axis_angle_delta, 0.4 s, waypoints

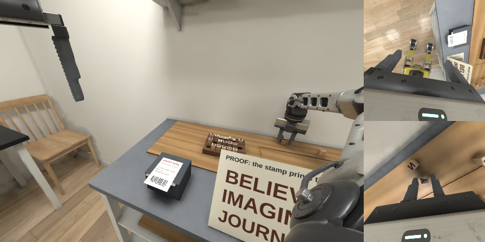R 218 -775 41, 3 -17 -98, -99 -15 0, 32. L 341 5 356, 0 0 -100, 0 -100 0, 110. Base. Camera 112 -57 397, 71 -56 -43, -62 -78 0

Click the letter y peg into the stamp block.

right position: 0.1 0.0 0.3; rotation: -0.78 -0.51 -0.36 0.1; gripper: 0.9
left position: 0.0 0.0 0.0
base: 0.0 0.0 0.0
